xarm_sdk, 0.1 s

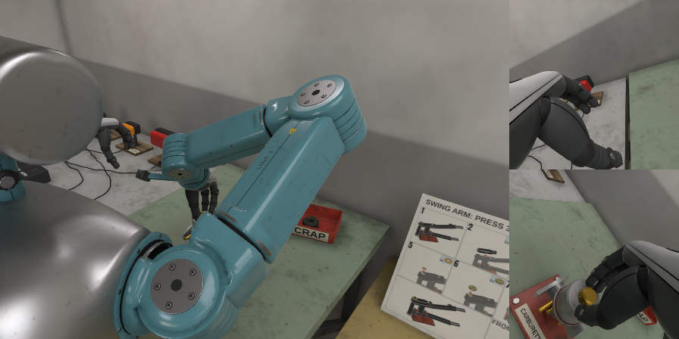R 456 -73 975, 0 0 -100, 100 2 0, 30, tips 15 24 124, 21 69 126, 4 70 125. L 555 201 1042, 22 -24 -95, -97 -13 -19, 70, tips 16 -4 124, 22 -89 125, 4 -89 125. Base. Camera -172 -392 1460, 84 26 -47, 30 -95 1
right.set_servo_cartesian([456.3, -72.8, 975.0, -180.0, 0.2, 90.9])
right.set_gripper_position(266)
right.move_thumb(15.1, 24.5, 124.0)
right.move_index(20.8, 69.3, 125.6)
right.move_middle(4.0, 69.6, 125.0)
left.set_servo_cartesian([554.7, 200.5, 1041.8, -168.4, -15.3, -85.4])
left.set_gripper_position(620)
left.move_thumb(15.7, -3.9, 124.4)
left.move_index(21.6, -88.7, 125.3)
left.move_middle(4.1, -89.3, 125.3)
base.move(0.0, 0.0, 0.0)

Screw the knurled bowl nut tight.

right.set_servo_cartesian([456.7, -73.2, 975.0, -179.9, 0.1, 90.6])
right.set_gripper_position(250)
right.move_thumb(15.0, 26.6, 124.0)
right.move_index(20.8, 66.3, 125.6)
right.move_middle(4.0, 67.1, 125.1)
left.set_servo_cartesian([554.5, 200.1, 1042.2, -168.4, -15.3, -85.4])
left.move_thumb(15.7, -3.4, 124.4)
left.move_index(21.5, -88.9, 125.3)
left.move_middle(4.2, -89.7, 125.3)
base.move(0.0, 0.1, 0.0)
